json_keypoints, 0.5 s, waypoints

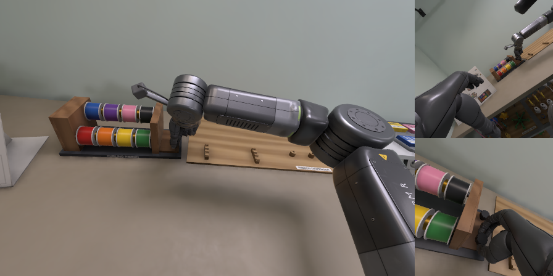R 651 -149 844, 9 16 -98, 87 -49 0, 19, tips 12 30 123, 24 64 125, 6 64 124, -10 41 58, -21 40 53. L 200 331 1066, 45 -21 -87, -79 37 -50, 96, tips 15 12 123, 21 -106 124, 4 -106 125, -13 -107 122, -28 -104 102. Base. Head -24 20. Camera 238 -37 1174, 71 -39 -58, -39 -91 13
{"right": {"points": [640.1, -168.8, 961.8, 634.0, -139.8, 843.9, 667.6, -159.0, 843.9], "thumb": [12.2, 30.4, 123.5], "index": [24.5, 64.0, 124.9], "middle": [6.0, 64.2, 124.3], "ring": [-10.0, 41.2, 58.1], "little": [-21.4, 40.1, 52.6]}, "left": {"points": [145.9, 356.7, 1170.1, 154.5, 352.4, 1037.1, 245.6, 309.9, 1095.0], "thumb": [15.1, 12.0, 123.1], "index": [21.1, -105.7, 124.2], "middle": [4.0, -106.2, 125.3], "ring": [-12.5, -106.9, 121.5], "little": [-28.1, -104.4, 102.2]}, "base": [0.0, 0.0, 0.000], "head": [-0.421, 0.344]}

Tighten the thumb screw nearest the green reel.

{"right": {"points": [634.4, -162.6, 962.8, 645.1, -140.1, 844.9, 659.2, -157.8, 844.9], "thumb": [22.1, 62.4, 109.8], "index": [21.7, 49.0, 119.8], "middle": [5.1, 49.8, 118.4], "ring": [-9.9, 42.9, 55.4], "little": [-21.3, 40.8, 51.6]}, "left": {"points": [145.9, 356.7, 1170.1, 154.6, 352.4, 1037.1, 245.7, 309.9, 1095.1]}, "base": [0.1, 0.1, 0.000]}
